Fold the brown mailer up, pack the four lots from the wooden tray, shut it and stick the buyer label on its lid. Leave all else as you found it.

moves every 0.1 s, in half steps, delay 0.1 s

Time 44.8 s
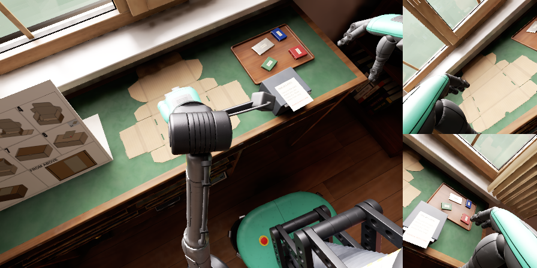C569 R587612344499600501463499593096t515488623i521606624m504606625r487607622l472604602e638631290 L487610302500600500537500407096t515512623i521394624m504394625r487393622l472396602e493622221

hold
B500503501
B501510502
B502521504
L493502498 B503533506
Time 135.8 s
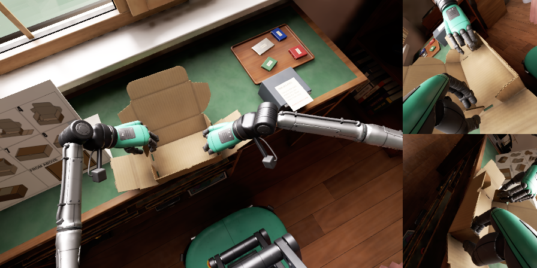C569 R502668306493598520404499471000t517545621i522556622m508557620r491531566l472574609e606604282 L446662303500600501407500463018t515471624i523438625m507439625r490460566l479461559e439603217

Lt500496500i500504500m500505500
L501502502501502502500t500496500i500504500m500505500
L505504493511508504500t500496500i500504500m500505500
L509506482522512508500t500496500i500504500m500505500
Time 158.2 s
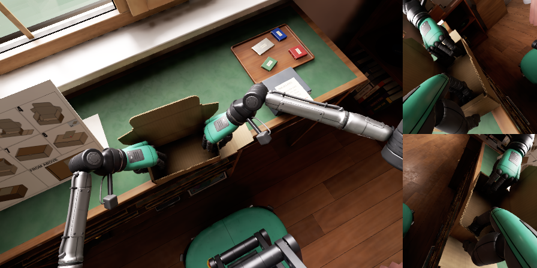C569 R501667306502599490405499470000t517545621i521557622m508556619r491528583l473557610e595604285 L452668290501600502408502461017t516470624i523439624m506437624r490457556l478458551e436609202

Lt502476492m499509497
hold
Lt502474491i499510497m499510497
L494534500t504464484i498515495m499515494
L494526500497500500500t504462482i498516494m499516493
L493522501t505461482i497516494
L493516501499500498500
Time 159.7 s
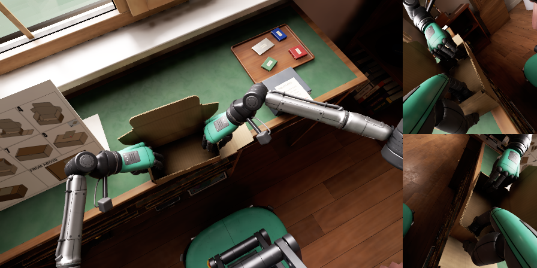C569 R501667306502599490405499469000t517545621i521557622m508556619r491528583l473557610e595604285 L451667289508600505408509462010t515467624i522442624m506441623r490456556l478458551e436610201

hold
hold
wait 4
L497510503496498501500t502481493i499507497m500506497r500501500
L497512503492498506500t500501500i500501500m500501500r500500501
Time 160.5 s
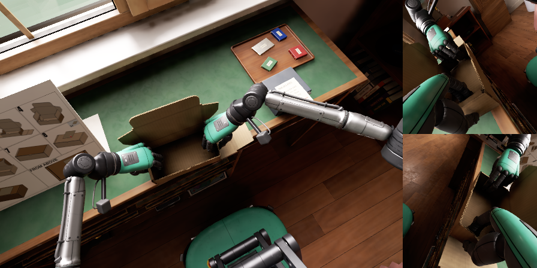C569 R501667306502599490405499469000t517545621i521557622m508556619r491528583l473557610e595604285 L451667289510599506408511462010t515467624i522441624m506441623r490456556l478458551e436610201

L497516503492498509500t500499500m500501500
L497520503494498508500t500499500i500501500m500501500r500500501
L496524501494498505500
L496526501494498505500t500494499i501498501m500499501r500504510l501503509
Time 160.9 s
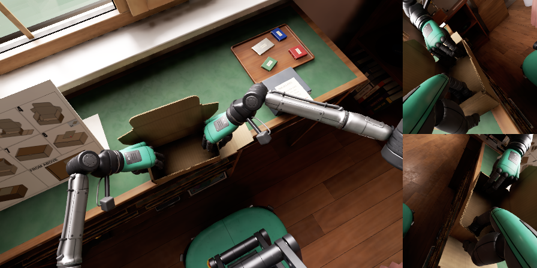C569 R501667306502599490405499469000t517545621i521557622m508556619r491528583l473557610e595604285 L451668290503600503408504461014t515469624i523440624m506440624r490456555l478458551e436610202

Lt500488497i500501500m500501500r500503508l501503507
Lt501482494i500505498m500505498r500501505l500501502
Lt501484495i499505498m500505498r500499501l501499498
L496526498t500486496i499503499m500504499r499499500l501499498
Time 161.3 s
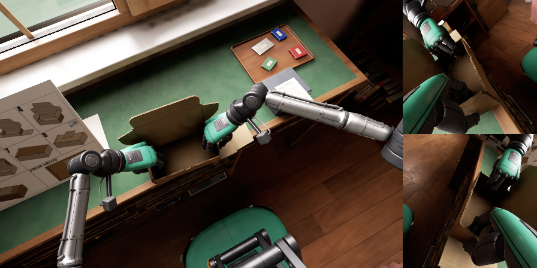C569 R501667306502599490405499469000t517545621i521557622m508556619r491528583l473557610e595604285 L451668290501600504408502461012t516467624i523440624m506440624r490458557l478460556e435610201

Lt500487496m500503499l501499498
L496526498t500488496m500502499r500501500l500500498
L496530498i500502499l500500498
L495532497i500501500l500500498
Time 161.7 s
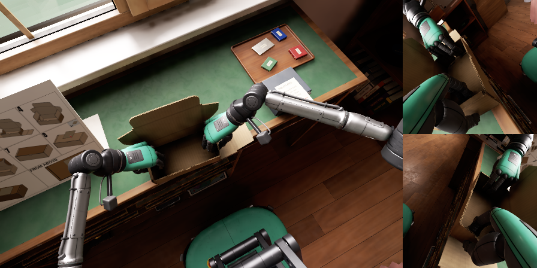C569 R501667306502599490405499469000t517545621i521557622m508556619r491528583l473557610e595604285 L451668290501600503408502461013t516469624i523441624m506441623r490457555l478460553e436610202

Lt501483495i500503499m500503499r500500501l500499498
Lt501478493i499505498m500505498
Ll500499499
hold
Lt501479493i500504499
L495534497t501480493
L495536497
L493538495
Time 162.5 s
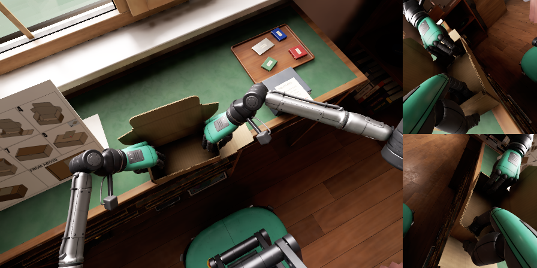C569 R501667306502599490405499469000t517545621i521557622m508556619r491528583l473557610e595604285 L451668290500600503408501461012t516468624i523441624m506441623r490456555l478458551e436610202

Lt501481494i499503499m499503499
hold
hold
L493530495499498498500t502472489i499508497m500508497r500501502
L496522495503498500500t504462482i498513495m500513494
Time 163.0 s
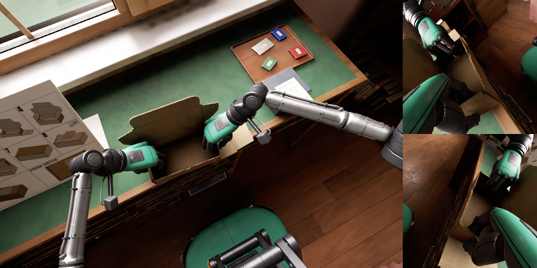C569 R501667306502599490405499469000t517545621i521557622m508556619r491528583l473557610e595604285 L451668290499600504408501461012t516469624i523442624m506441623r490456554l478458551e436610202

L496516495505498503500t504462481i498514494
L499510496508498504500
L500506497510498502500
L500504497513498503500r500501500
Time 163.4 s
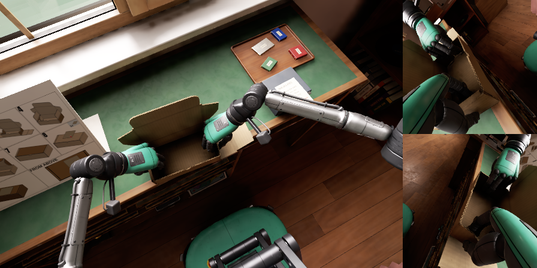C569 R501667306502599490405499469000t517545621i521557622m508556619r491528583l473557610e595604285 L451668290495599510408499461008t517465624i523443623m507443623r490456556l478458551e435610198

L500504497514500501500
L502502499516500500500i499510496
L500500500512500495500
L497498500509500489500t503467483
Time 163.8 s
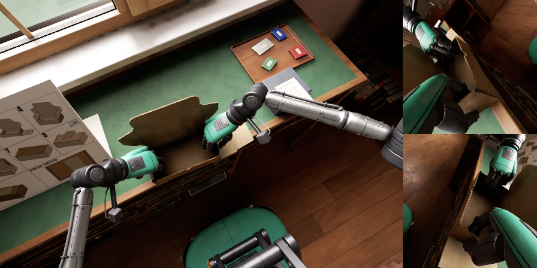C569 R501667306502599490405499469000t517545621i521557622m508556619r491528583l473557610e595604285 L450668289494598520408502461003t517463623i523445623m507444623r490457556l478458551e434611192

L497498500506502485500
L494500500506502485500
L494500500504502486500
L493502501505502488500
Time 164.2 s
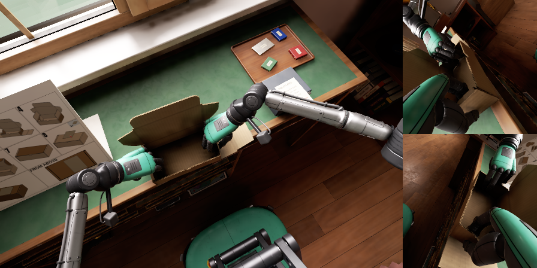C569 R501667307502599490405499469000t517545621i521557622m508556619r491528583l473557610e596604285 L450668289501597524408510463004t517463623i523444623m507444623r490456556l478458551e435612191

Li498511495m498512493
L494500502500500494500
hold
hold
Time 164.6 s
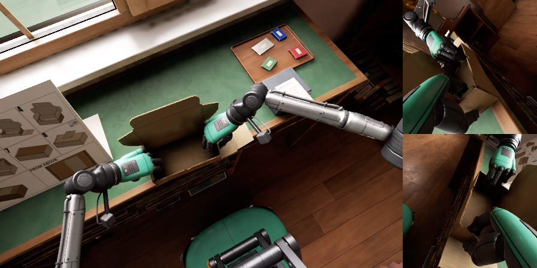C569 R501667307502599490405499469000t517545621i521557622m508556619r491528583l473557610e595604285 L450668289506597525408515465004t517463623i523444623m506444623r490456557l478458551e435612191

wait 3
L497502503494496502500t501473487i498509496m499510494
L498504504488496507500t500476490i498508497m500508495
L500506506485496510500t500479491i498506497m500507495
L500506506484496508500t500481493m500507496
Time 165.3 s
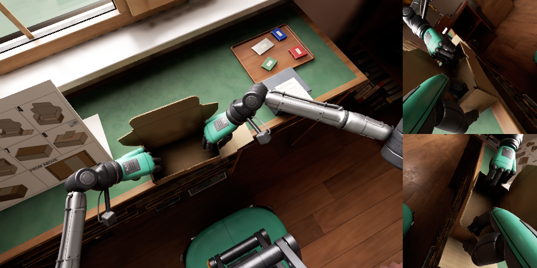C569 R501667307502599490405499469000t517545621i521557622m508556619r491528583l473557610e595604285 L450668289502598521408509463004t517462623i523443624m506443623r490457556l478458551e435612192

L501508504482496507500t500483493i499506497m499506496
L500510506481496505500t500484494i500505498m499506497r500500501
L500514506483498504500
L500518506484498503500t501484494
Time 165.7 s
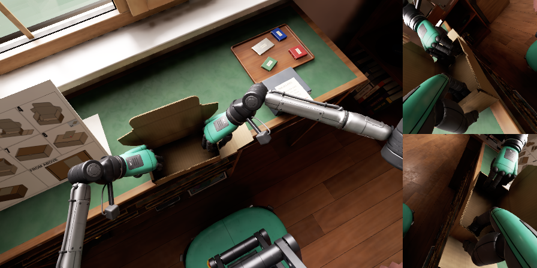C569 R501667306502599490405499469000t517545621i521557622m508556619r491528583l473557610e595604285 L450668289496599511408500461005t516463623i522443623m506443623r490457554l478458551e434610196

L498520504487500500500t501482493i499506498m500507497
L498524504489500499500t501482494m500506498
hold
Lt501481493i500504499m500504499
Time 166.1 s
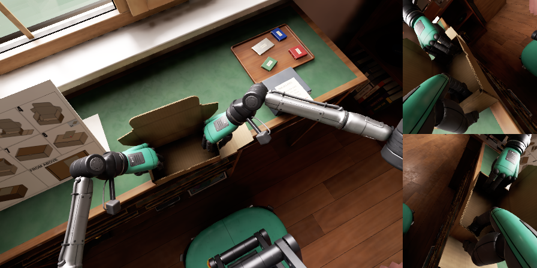C569 R501667306502599490405499469000t517545621i521557622m508556619r491528583l473557610e595604285 L450668289494600506408497461004t516464624i522444623m506444623r490457554l478458551e435610199

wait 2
Rt500496499i500507500m502508500r500505507l500510500
Rt498480502i499507500m501508499r500507510l499511501
Rt499478502i497507499m500508498r500507511l500512501
Rt498476502i498507499m500510501r499507511l501511499
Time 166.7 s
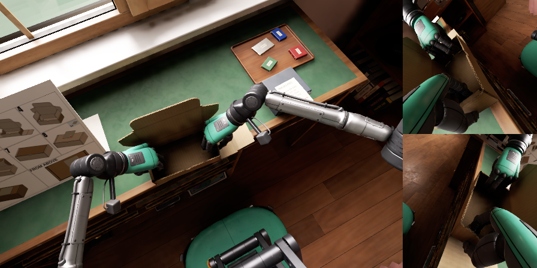C569 R502668306502599489405499469007t516539621i521561622m509562618r492528583l473565610e595604285 L450668289494600506408497461004t516464624i523444624m506444623r490457554l478458551e435610199

Rt499491500i500508499m502512502r498507511l500508499
Rt499500500i501510500m503511503r497507511
Rt500505500i501509500l499501500
hold
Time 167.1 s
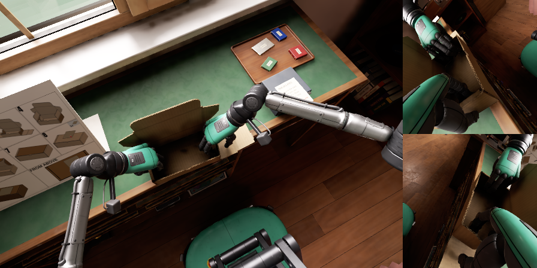C569 R502667306503599489405499469037t514520623i521571621m509575620r491529586l473576610e595604285 L450668289494600506408497461005t516464624i523444624m506444623r490457554l478458551e435610199

Rm500499500
Rr500508510
Rr501508509
hold
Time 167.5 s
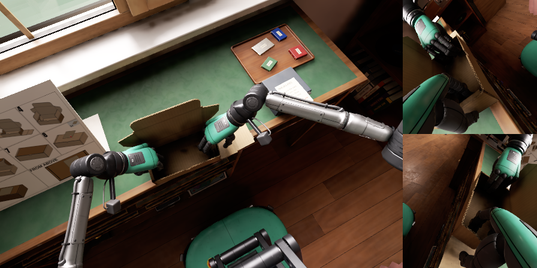C569 R502667306502599489405499469037t515524623i522575621m510579621r492530586l473576610e595604285 L450668289494600506408497461005t516464624i523444624m506444623r490457554l478458551e435610199

Ri500502501
R502516506
R501506507r498507509
R501478507r497507509
R499436508r498505507
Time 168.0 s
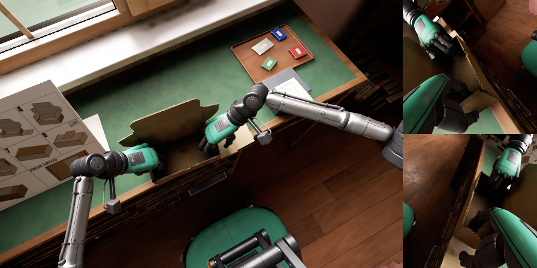C569 R502666306504599488405500469037t515524623i522575622m510578621r491535593l473576610e596604285 L450668290494600506408497461004t516464624i523444624m506444623r490457554l478458551e435610199

R499408508504498505500r498498499 L496522501
R499404508516498516500t499498500i500501501m498498501r500495494
R509422508518498524500t499496501i499499502m496498503r501495493
R520432515512502529500i499498502m496497503
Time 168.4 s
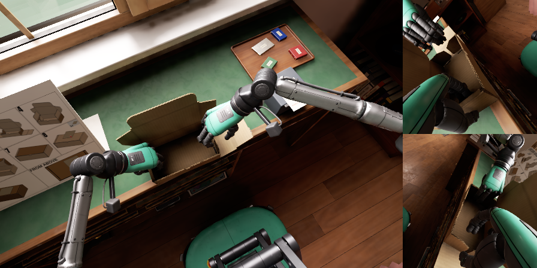C569 R502650307497600495405496469038t514523623i522576622m508578622r489533591l473576610e600600287 L450668290494600506408497461004t516463624i523444624m506444623r490457554l478458551e435610199

R541446523499506530500t500497501i499499502m497498502
R561458532486510530500t500498501
R574478535482514531500i500501501m499500501e577480464
R579500533484516534500r500500499
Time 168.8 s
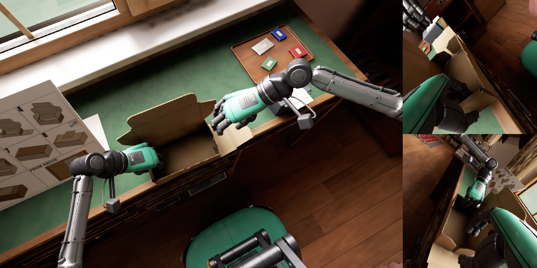C569 R513638312474596493407473475041t514519624i521575625m505576625r491531588l473576610e618595281 L450668290494600506408497461004t516463624i523444624m506444623r490457554l478458551e435610199

R580520530490518535500l500501499
R580538530493518532500
R578554528493516529500
R577572527495516528500
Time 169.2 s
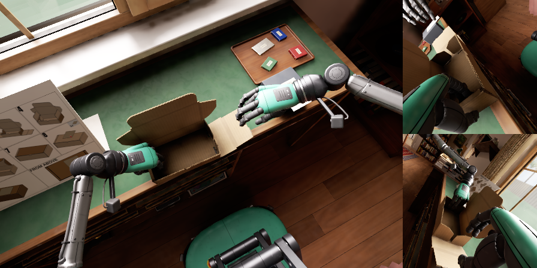C569 R528643317452587492414451488041t514519624i521575625m504576625r491531587l473577609e629596271 L450668290494600506408497461004t516463624i523444624m506444623r490457554l478458551e435610199

R559568521497512521500
R532542513
hold
hold
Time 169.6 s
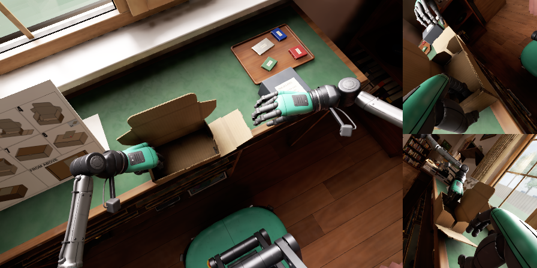C569 R536652320443582494418443493041t514519624i521575625m504576625r491531587l473577609e629600265 L450668290494600505408497461004t516463624i523444624m506444623r490457554l478458551e435610199

hold
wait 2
R497504505
hold
hold
